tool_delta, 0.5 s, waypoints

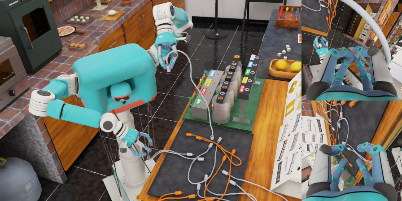R -123 973 960, 71 70 -13, -35 51 79, 36, tips 0 -25 123, 24 0 123, 0 24 123, -24 0 123. L -2 586 1002, -2 73 -68, 79 -41 -46, 5, tips 0 17 123, 6 0 117, 0 -1 117, -10 0 122. Base. Camera 1138, -7 59 80, 99 11 0

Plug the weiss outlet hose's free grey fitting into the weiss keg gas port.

R500500500500500500501t500500499i501500500m500501500r499500500 L500500500500500500495t500464469i466500463m500530464r539500453
